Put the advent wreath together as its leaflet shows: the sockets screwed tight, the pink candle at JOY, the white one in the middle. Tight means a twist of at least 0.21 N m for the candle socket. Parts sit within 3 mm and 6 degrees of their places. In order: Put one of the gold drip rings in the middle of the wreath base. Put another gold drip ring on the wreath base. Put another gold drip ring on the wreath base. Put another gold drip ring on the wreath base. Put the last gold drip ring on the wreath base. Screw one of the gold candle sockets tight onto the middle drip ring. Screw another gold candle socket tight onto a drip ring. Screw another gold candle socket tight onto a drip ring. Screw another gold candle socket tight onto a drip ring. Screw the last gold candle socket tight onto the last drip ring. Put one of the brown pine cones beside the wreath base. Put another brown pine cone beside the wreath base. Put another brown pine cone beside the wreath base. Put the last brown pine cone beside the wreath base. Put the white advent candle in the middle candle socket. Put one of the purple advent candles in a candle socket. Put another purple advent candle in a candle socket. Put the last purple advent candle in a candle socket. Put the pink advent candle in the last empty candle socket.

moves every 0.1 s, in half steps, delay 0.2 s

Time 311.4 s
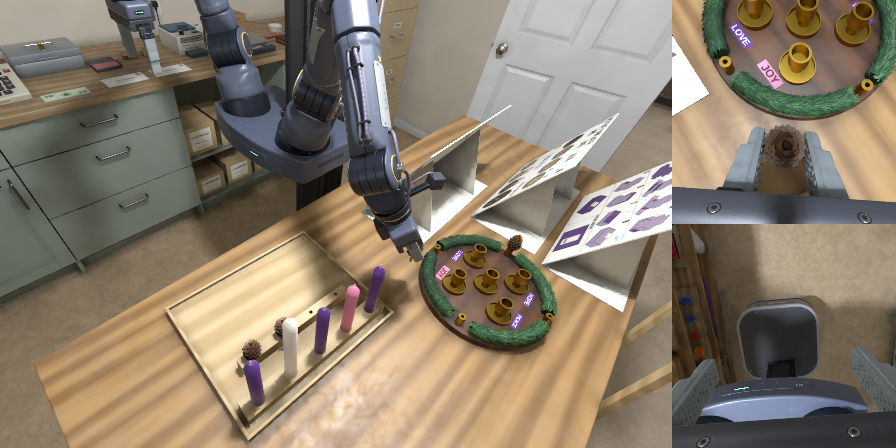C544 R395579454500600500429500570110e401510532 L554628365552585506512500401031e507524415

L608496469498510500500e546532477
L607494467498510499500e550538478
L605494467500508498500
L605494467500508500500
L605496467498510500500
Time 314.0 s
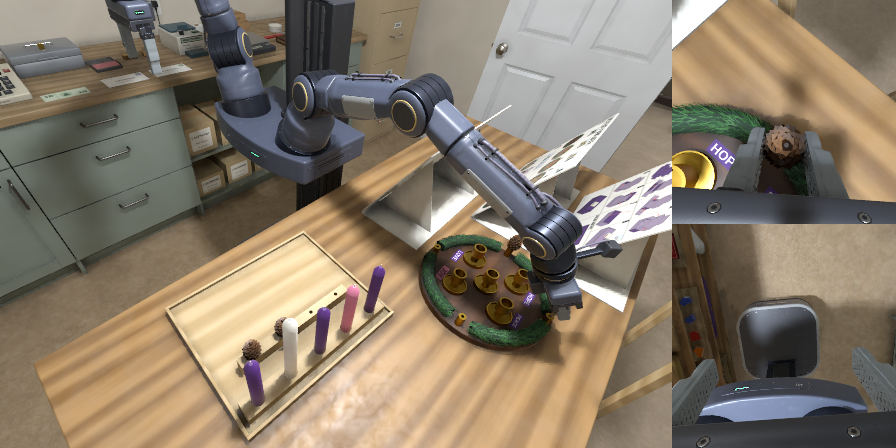C544 R395579454500600500429500570110e401510532 L626641343553585494488500401031e544565400

L499500502
L499512502
L500526502
L500524502
L499514502
hold
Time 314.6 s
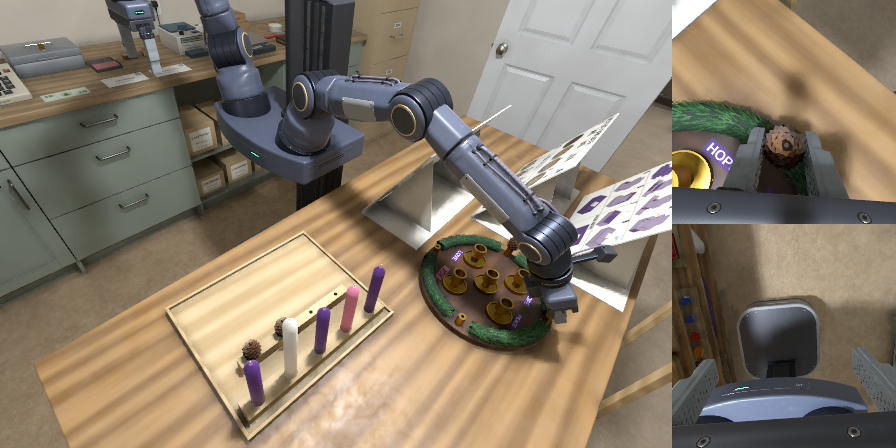C544 R395579454500600500429500570110e401510532 L626645343553585494488500401031e544567399

L499500502
hold
hold
L500498502498500500514
hold
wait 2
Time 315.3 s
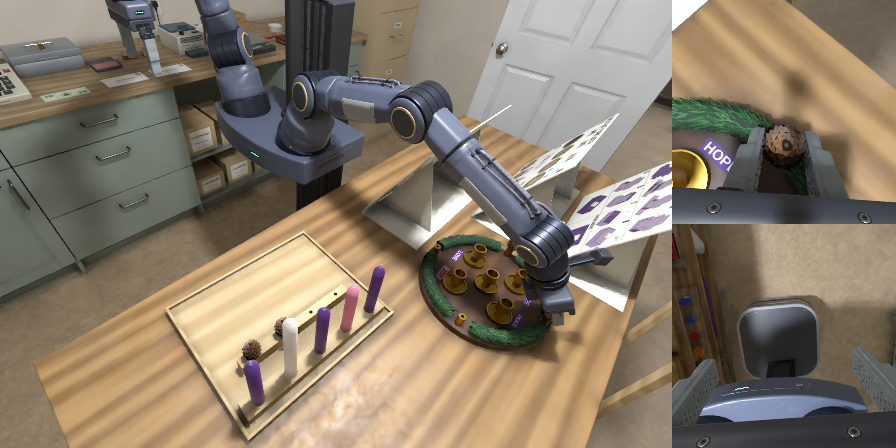C544 R395579454500600500429500570110e401510532 L626646343553585494488500401031e544568399

hold
hold
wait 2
L499488502
L499476502
L499466504
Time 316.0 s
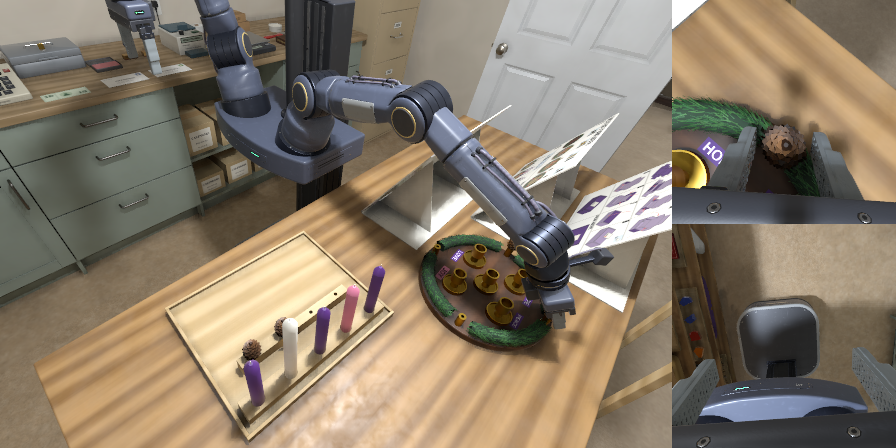C544 R395579454500600500429500570110e401510532 L626646343553585493488500401045e544568399

L495460503
L473446500500496502500
L446440498501494504500
L417450497501492506500
L401468496501492506500e451440503
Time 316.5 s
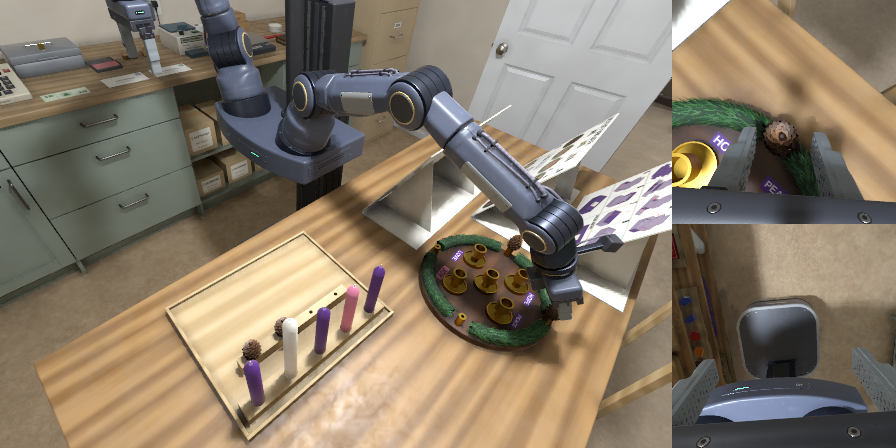C544 R395579454500600500429500570110e401510532 L622636342552585494490500401045e542562400

L392476494501492506500
L394476494499492504500
L396478493499492506500
L392476494501492506500
L392478494501492506500
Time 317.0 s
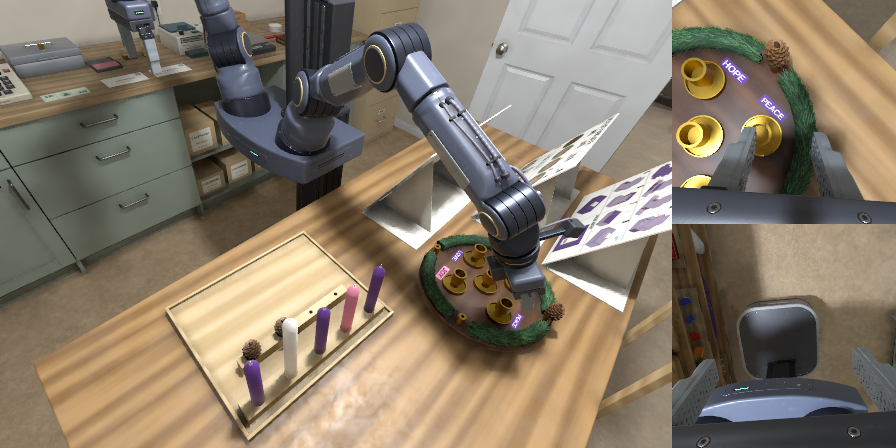C544 R395579454500600500429500570110e401510532 L596628340549587498496499400045e528546401

L394478494501494506500
L396478495499494506500
L396476495499492504500
L394476494501492504500
L391476492501492506500
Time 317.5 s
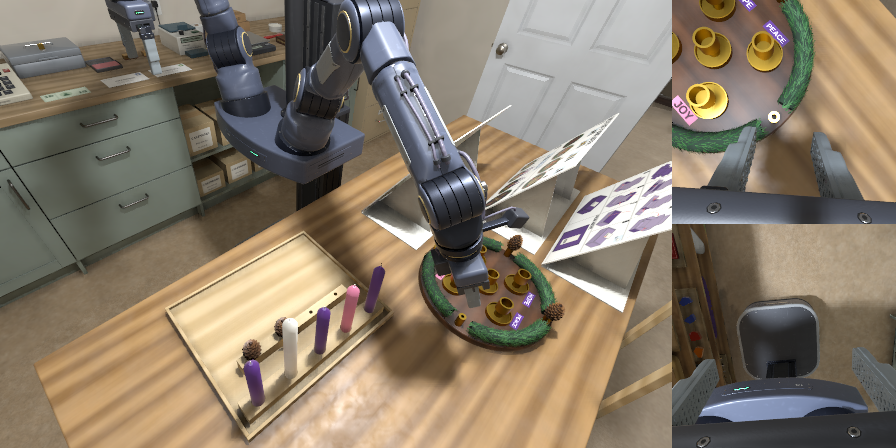C544 R395579454500600500429500570110e401510532 L567622338544590501503499400045e516537403

L396478493499492506500
L394478494499492506500
L394478496499492506500
L392478494499494506500
L394476494501494504500e472502496
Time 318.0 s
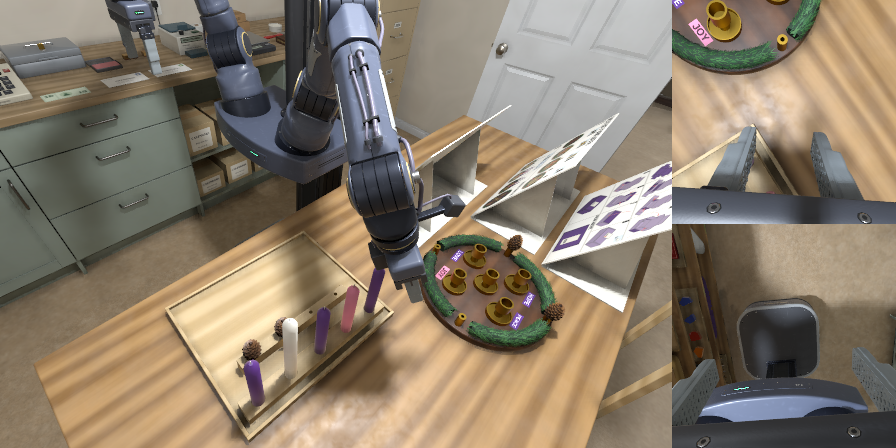C544 R395579454500600500429500570110e401510532 L539616335540592504510499401045e506532405

L394476494501492504500
L398478493499492506500
L396478493499492506500
L394486494499492506500
L398502495499492506500
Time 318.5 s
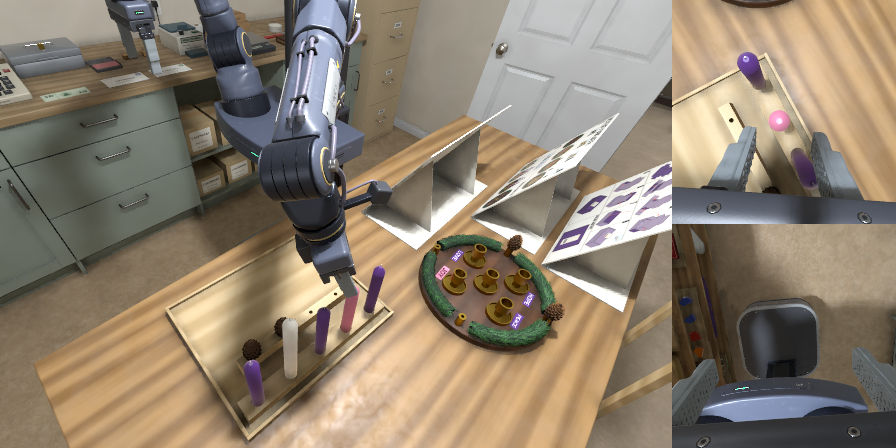C544 R395579454500600500429500570110e401510532 L511611332535593506517500401045e497532404

L413536496497490507500
L434568497497490507500
L461590499497492507500
L484594502497492507500
L497584503499494504500
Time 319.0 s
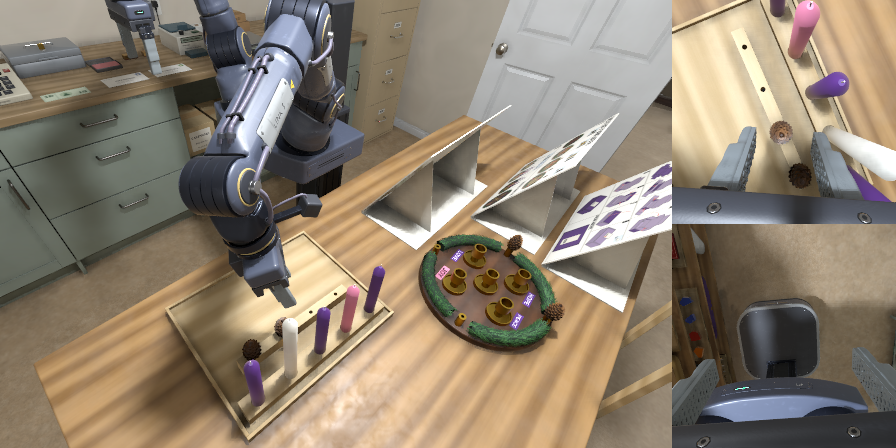C544 R395579454500600500429500570110e401510532 L488620330530595507525500403045e487538400

L500560502499496502500
L500530502499498502500
hold
hold
hold
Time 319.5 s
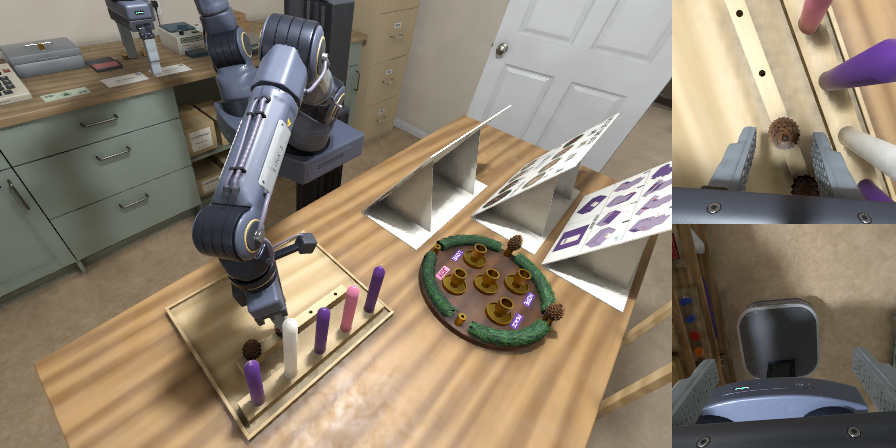C544 R395579454500600500429500570110e401510532 L487636330526596508529500404045e486545395

L500498502
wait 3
L500526502
L502554501
L502562501
L500552502
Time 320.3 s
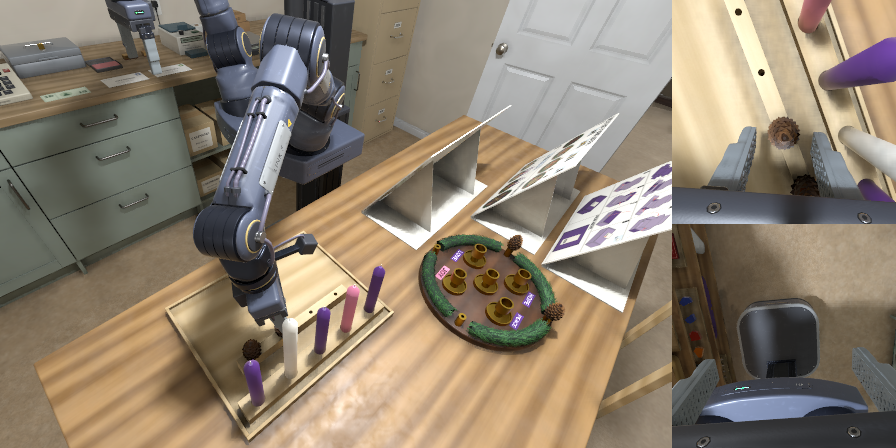C544 R395579454500600500429500570110e401510532 L487637330526596508529500404045e486546394

L501528504
hold
hold
hold
L499498502500500500460
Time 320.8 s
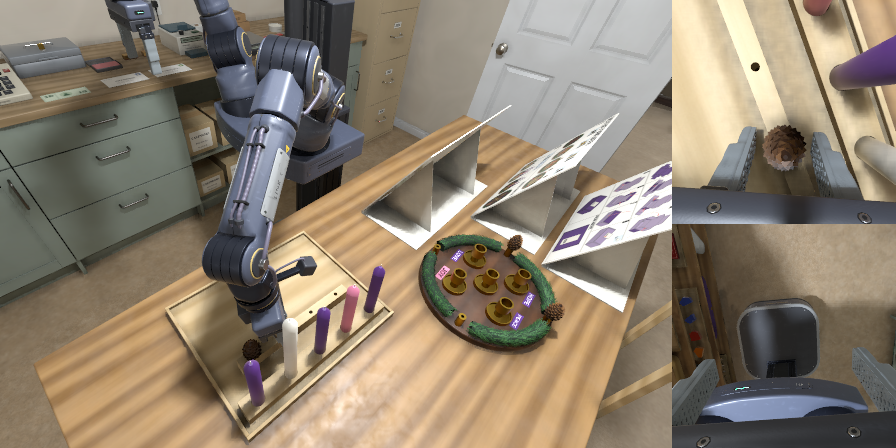C544 R395579454500600500429500570110e401510532 L487649330526596508529500404045e484551391

L499498502500500500460
L499498502500500500460
L500498502500500500464
hold
hold
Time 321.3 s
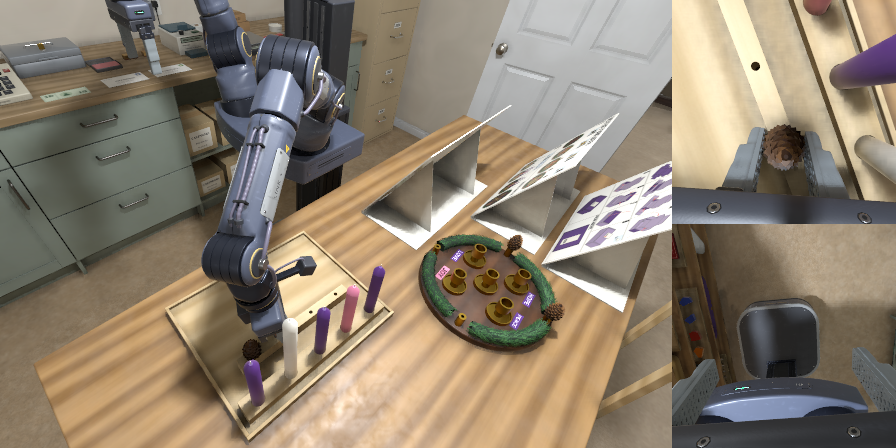C544 R395579454500600500429500570110e401510532 L487649330526596508529500404031e484551391

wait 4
L501486504
L501474504
L499460502
L503452505500498500500e511478512
L522446526500490500500e521462522
L546448549500480500500e532446532
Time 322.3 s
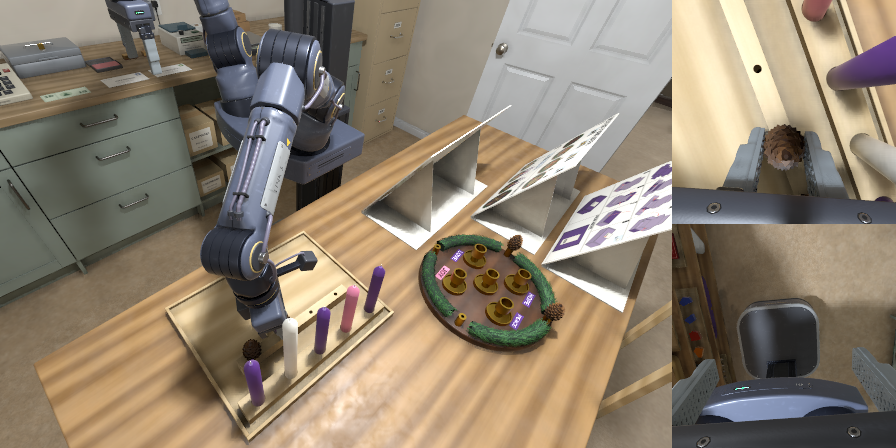C544 R395579454500600500429500570110e401510532 L487645330526596508529500404031e485549392

L565464567500476500500e538442540
L575484577500478500500e540448540
L583494583502478500500e542452541
L583494585502478500500e542456541
L581496582500478500500
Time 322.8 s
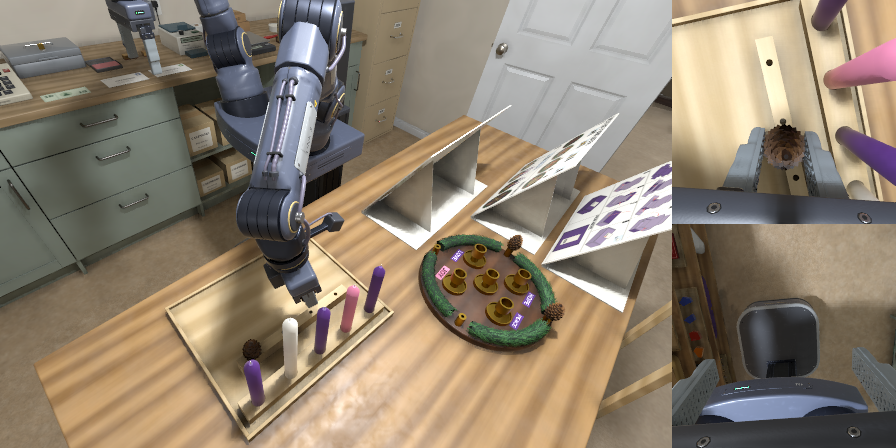C544 R395579454500600500429500570110e401510532 L499635343525596512543500410031e493536401

L581494582500478498500
L581494582500480500500
L583494581500480500500
L586494579500478500500
L589494572502478500500
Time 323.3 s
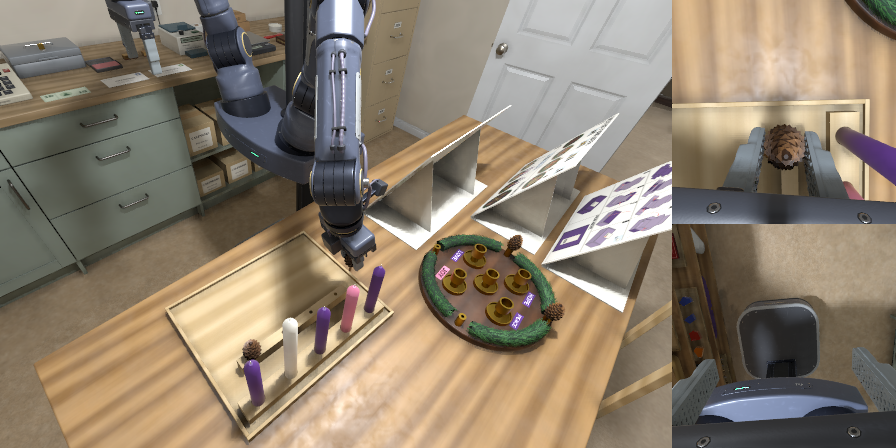C544 R395579454500600500429500570110e401510532 L521634364522596516560500420031e504525413

L595494562502478500500
L601494553500478500500
L604496542500478498500
L611496534500478498500
L609494528500480500500
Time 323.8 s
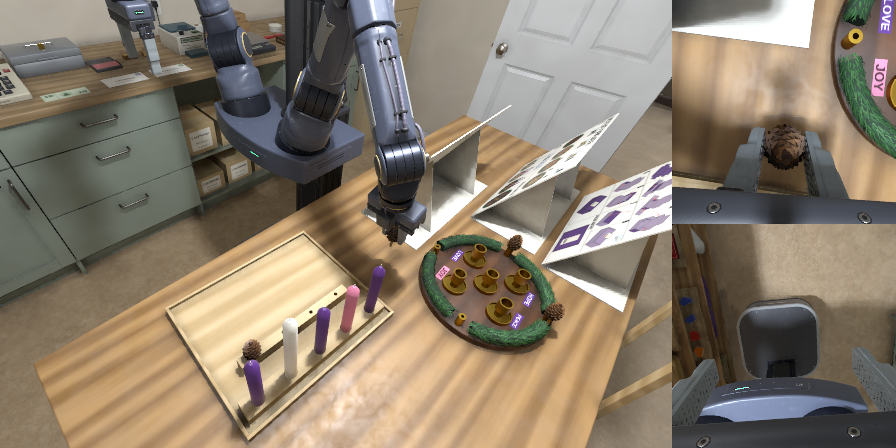C544 R395579454500600500429500570110e401510532 L546633382518596521575500434031e512522420

L604498525500480500500e537524481
L576514519500482500500
L546528514500486498500
L520520506500492498500
L505506503
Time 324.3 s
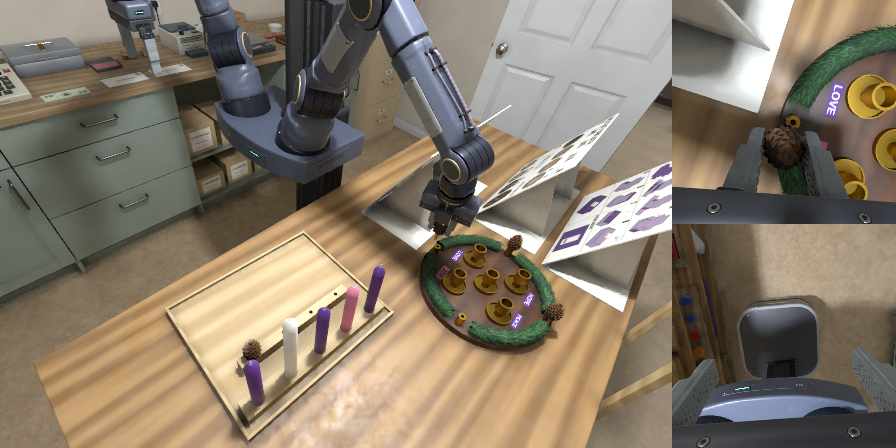C544 R395579454500600500429500570110e401510532 L572634389513596524587501450031e520527415

hold
hold
hold
L499506502
L499514502
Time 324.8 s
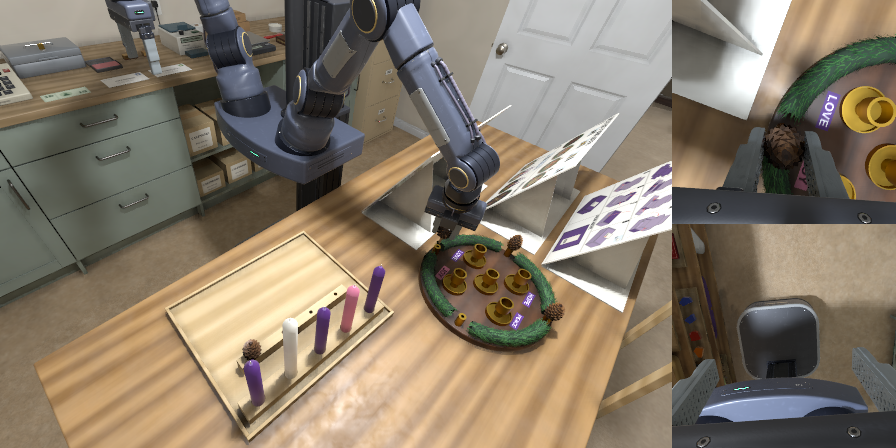C544 R395579454500600500429500570110e401510532 L575637389513596525588500453031e522530413

L499518504
L500516502498500500500
L500508502
hold
hold
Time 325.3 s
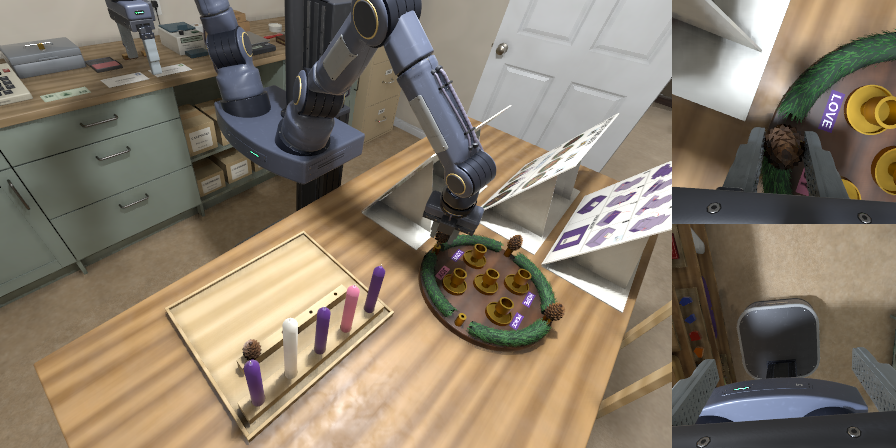C544 R395579454500600500429500570110e401510532 L575641389513596524588500453031e522531411

L501514504
L500528502
L500526502
L499514502
L499504502
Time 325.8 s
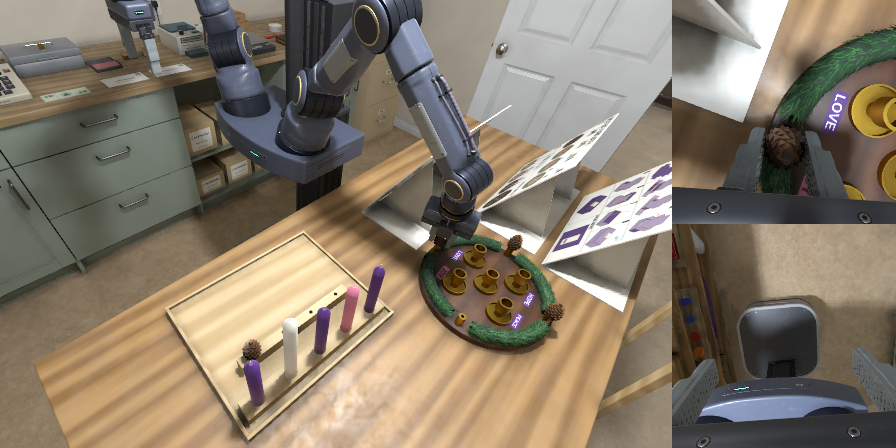C544 R395579454500600500429500570110e401510532 L575645389513596524588500453031e523533410

hold
hold
L500500502500500500514
hold
hold
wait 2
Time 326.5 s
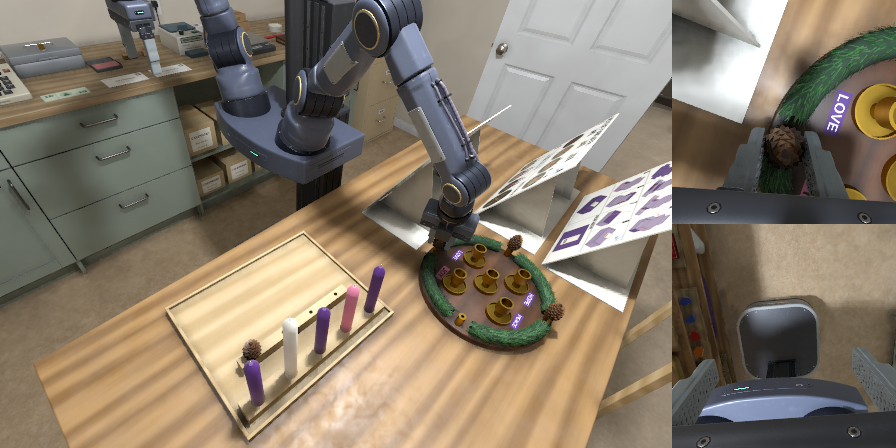C544 R395579454500600500429500570110e401510532 L575646389513596524588500453032e523534409

hold
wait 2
L500488502
L500476502
L499466504
L497458503500506500500
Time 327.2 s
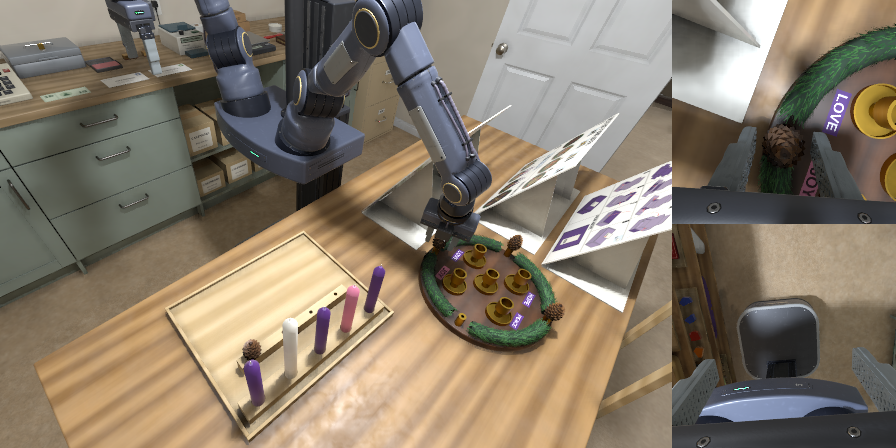C544 R395579454500600500429500570110e401510532 L575645389513596524588500453045e523534409

L491434496500534500500
L476418485500562500500
L446436471500576500500
L419468459500578500500
L407492452500574500500
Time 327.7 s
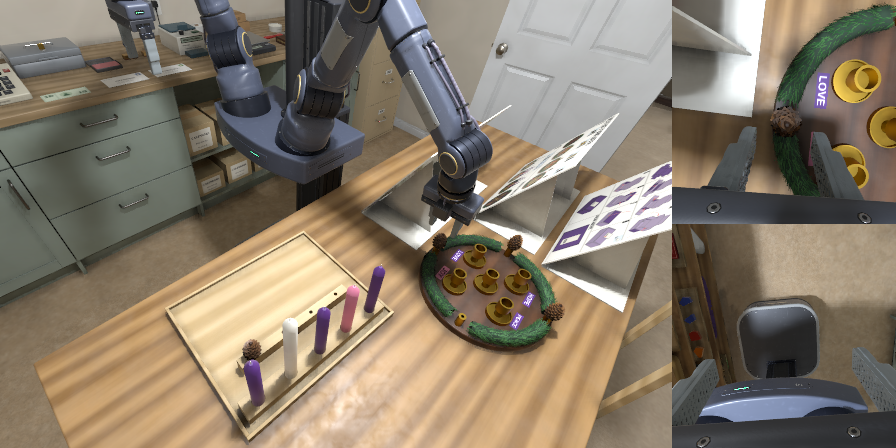C544 R395579454500600500429500570110e401510532 L571629387520596519570499428045e519524419

L402500449500570500500
L402502449500566500500
L402502451500566500500
L400502451500566500500
L400502451500566500500
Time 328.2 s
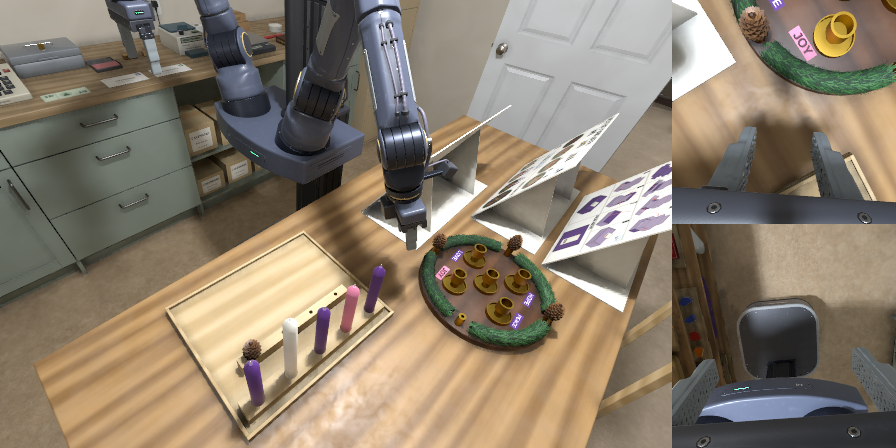C544 R395579454500600500429500570110e401510532 L546628373528596503510500401045e514518426

L400502451500568500500
L400502451500566500500e492506485
L400502451498566500500
L400502451499566502500
L398502452500566502500
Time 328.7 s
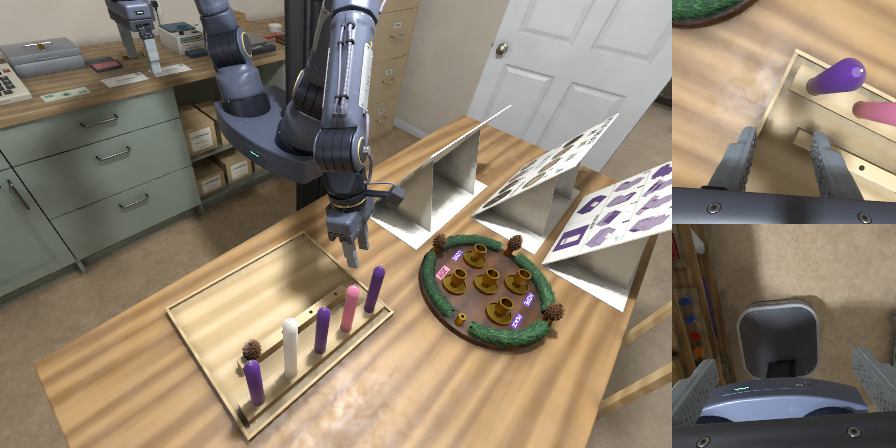C544 R395579454500600500429500570110e401510532 L519629359524596486450500413045e510519424

L398502450500566500500
L403502445498568500500
L410502439498568500500
L420502428500568500500
L430502418500570500500
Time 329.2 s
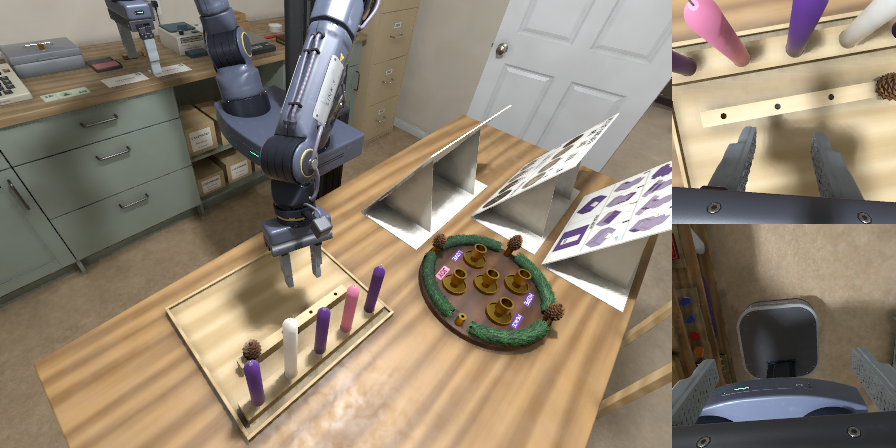C544 R395579454500600500429500570110e401510532 L492630344511596475409500459045e506523417

L440502409498570500500
L449504411498566500500
L464518434498556500500e514562447
L479528464498546500500
L493520487498526500500
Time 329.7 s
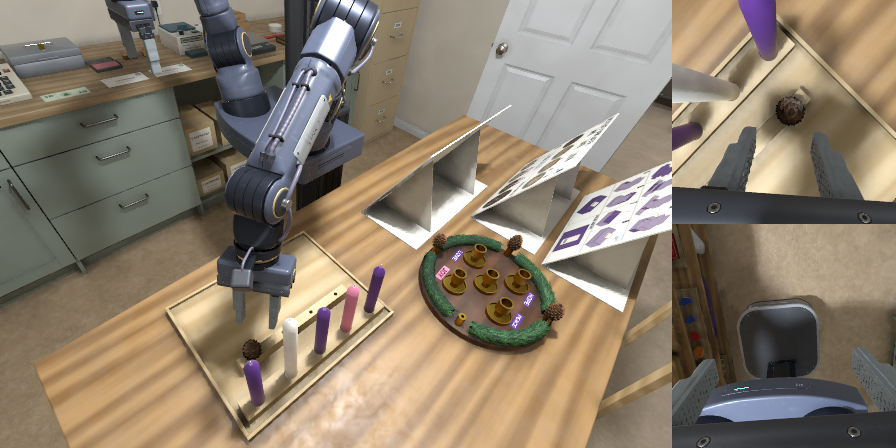C544 R395579454500600500429500570110e401510532 L475632321494596473402500520045e506536402

hold
L499498502
L499498502500500500500
hold
hold
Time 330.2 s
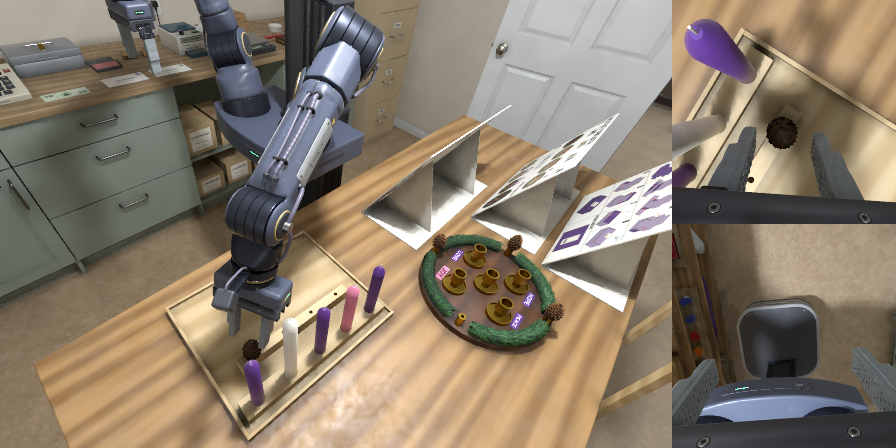C544 R395579454500600500429500570110e401510532 L474636318490596474407500536045e508542397

L501498504
hold
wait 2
L501526504
L501554504
L501564504
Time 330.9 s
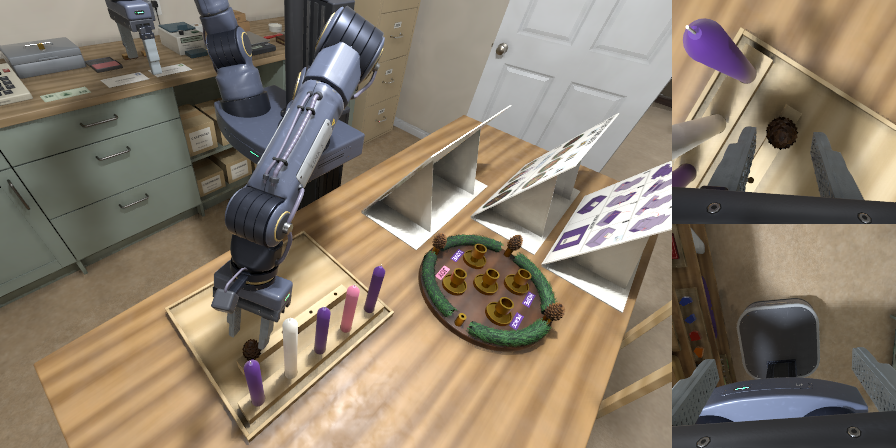C544 R395579454500600500429500570110e401510532 L473636318490596474407500536045e508543397

L500552502
L503530503
hold
hold
hold
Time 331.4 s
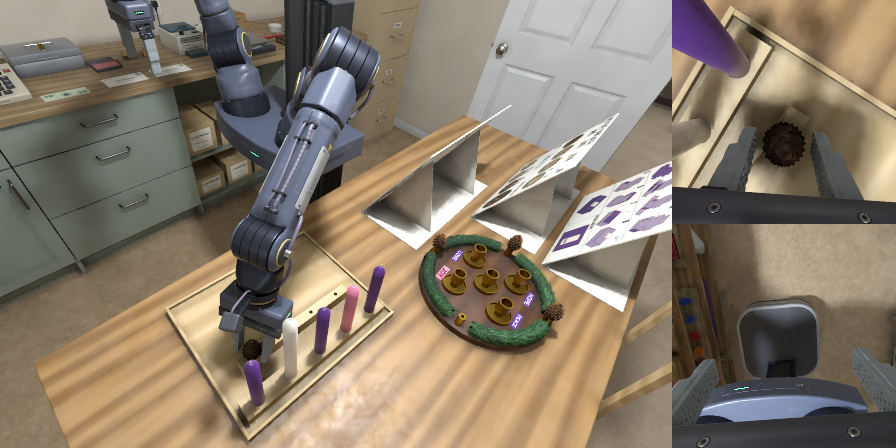C544 R395579454500600500429500570110e401510532 L474649318490596474407500536045e507549393

L499498502500500500460
L499498502500500500460
L499498502500500500460
hold
hold
L500498502500500500468
